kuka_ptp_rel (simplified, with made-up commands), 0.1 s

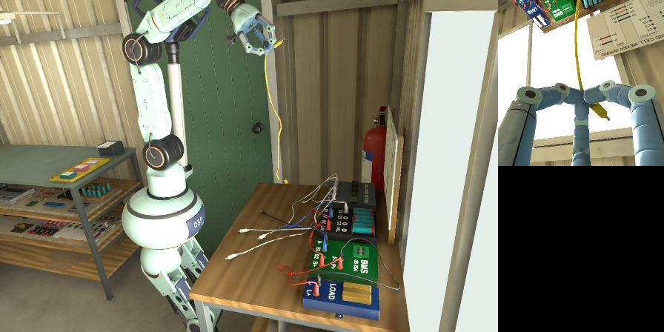R joints 2 -12 74 -4 74 -41, 440 -35 639, 61 -10 -79, 65 64 42, 0, tips 0 -4 134, 9 7 133, -6 4 135. Torso joints 299. Base. Camera 714 -1020 711, -33 86 -39, 94 32 -9

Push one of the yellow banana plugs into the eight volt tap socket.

PTP_REL {A1 2.49, A2 0.18, A3 -0.28, A4 0.33, A5 0.87, A6 -2.17}
SET_thumb({thumb_x 0.0, thumb_y 1.1, thumb_z -1.1})
SET_index({index_x -2.0, index_y -0.1, index_z -1.1})
SET_middle({middle_x 1.1, middle_y -0.1, middle_z -1.1})
